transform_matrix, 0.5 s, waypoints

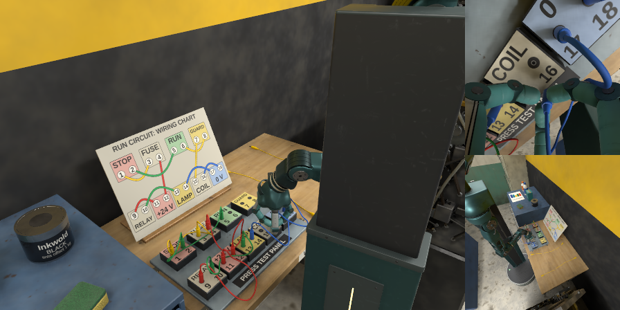R -22 270 56, 0 0 -100, 2 -100 0, 11, tips 0 -12 136, 13 7 138, -13 7 138. Base. Camera -763 -89 757, 73 48 -48, 53 -85 -4
matrix: 1.000 0.018 -0.004 -0.022 0.018 -1.000 0.002 0.270 -0.004 -0.002 -1.000 0.056; gripper: 0.011; thumb: 0.000 -0.012 0.136; index: 0.013 0.007 0.138; middle: -0.013 0.007 0.138
base: 0.000 0.000 0.000

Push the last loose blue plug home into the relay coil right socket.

matrix: 1.000 -0.008 -0.004 -0.017 -0.008 -1.000 0.002 0.270 -0.004 -0.002 -1.000 0.074; gripper: 0.005; thumb: 0.000 -0.005 0.136; index: 0.012 0.006 0.136; middle: -0.011 0.006 0.136
